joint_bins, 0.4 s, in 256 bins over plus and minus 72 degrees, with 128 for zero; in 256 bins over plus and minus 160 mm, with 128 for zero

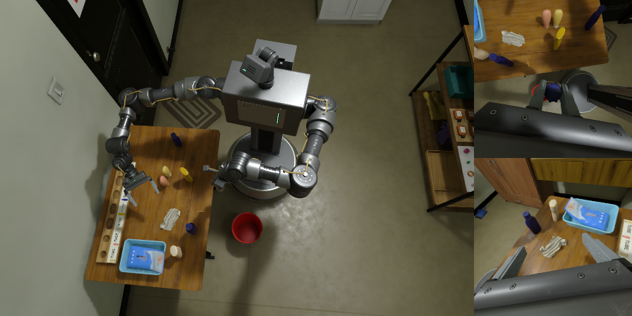R joints 57 74 -57 89 -46 19 -118, 586 -459 929, 55 56 -62, 71 -70 0, 110. L joints 102 -1 -84 94 -69 14 -90, 436 -134 1025, -8 -42 -91, -98 20 0, 28. Torso joints 687. Base. Camera 809 135 2344, -34 -14 -93, -26 97 -5

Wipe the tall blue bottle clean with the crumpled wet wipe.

124 126 126 124 132 130 123 162 128 128 128 128 128 128 128 35 128 128 128 128
